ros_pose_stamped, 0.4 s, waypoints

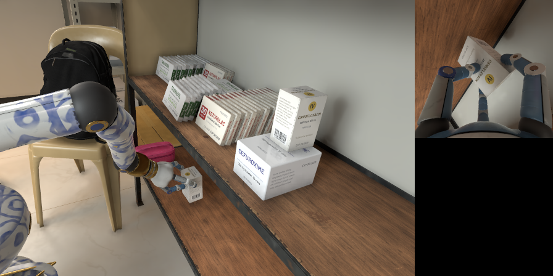R 683 155 105, 80 1 -60, 60 -1 80, 52, tips 0 -16 144, 39 20 146, -39 19 147. Camera 342 -559 732, 44 75 -48, 88 -48 6
pose: {position: {x: 0.6832, y: 0.1552, z: 0.1055}, orientation: {x: 0.632, y: 0.633, z: 0.321, w: 0.311}}
gripper: {position: 0.0524}
thumb: {thumb_x: 0.0000, thumb_y: -0.0160, thumb_z: 0.1441}
index: {index_x: 0.0390, index_y: 0.0195, index_z: 0.1463}
middle: {middle_x: -0.0386, middle_y: 0.0190, middle_z: 0.1465}

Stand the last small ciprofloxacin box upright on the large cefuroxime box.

pose: {position: {x: 0.6235, y: 0.1079, z: 0.1655}, orientation: {x: 0.556, y: 0.703, z: 0.350, w: 0.271}}
gripper: {position: 0.0374}
thumb: {thumb_x: 0.0000, thumb_y: -0.0140, thumb_z: 0.1433}
index: {index_x: 0.0250, index_y: 0.0175, index_z: 0.1443}
middle: {middle_x: -0.0236, middle_y: 0.0172, middle_z: 0.1436}
